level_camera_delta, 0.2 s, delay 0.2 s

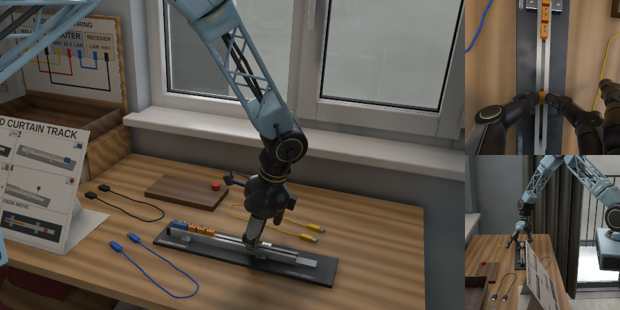R 60 612 864, -17 97 15, 36 -8 93, 6, tips 0 -16 175, 30 99 175, 0 13 177, -30 96 176. Camera 666, 1 42 91, 100 -1 0

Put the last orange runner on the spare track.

R430500526500500501494t500510496i500500500m500484493r500500500
